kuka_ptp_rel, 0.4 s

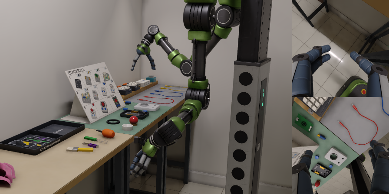R joints 11 31 100 37 -107 134, 623 -258 1023, -1 0 -100, -59 -81 0, 126, tips 0 -75 146, 12 74 147, -12 74 147. L joints 93 -11 95 49 -100 27, 211 553 728, 44 37 -82, 64 -77 0, 44, tips 0 31 145, 12 -30 147, -12 -30 146. Torso joints 616. Base. Camera -529 1839 1379, 46 -86 -22, -88 -48 2

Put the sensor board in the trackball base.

R: PTP_REL {A1 0.02, A2 0.07, A3 0.00, A4 0.02, A5 -0.06, A6 0.03}
L: PTP_REL {A1 0.06, A2 -0.02, A3 0.11, A4 0.00, A5 -0.10, A6 0.03}
L: GRIP(44.4)
SET_torso({t1 -36.0})
